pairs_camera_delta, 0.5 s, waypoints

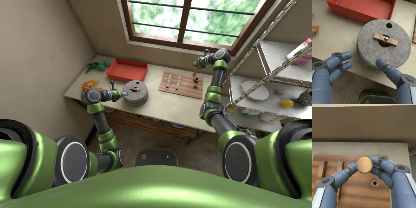R 347 -310 850, 9 -10 99, 99 12 -7, 17, tips 0 -17 145, 12 17 146, -12 18 146. L -250 -72 731, -2 -15 99, 100 -2 1, 47, tips 0 33 145, 12 -32 146, -12 -32 147. Base. Camera 795, 0 -49 -87

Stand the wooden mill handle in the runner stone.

R: position x=-209 y=+23 z=-43 rotation rx=-1.5 ry=-4.2 rz=-8.1 grip=-15 thumb thumb_x=+0 thumb_y=+11 thumb_z=-4 index index_x=+0 index_y=-9 index_z=-3 middle middle_x=+0 middle_y=-9 middle_z=-3 | L: position x=+0 y=+0 z=+0 grip=+1 thumb thumb_x=+0 thumb_y=+0 thumb_z=+0 index index_x=+0 index_y=+1 index_z=+0 middle middle_x=+0 middle_y=+1 middle_z=+0
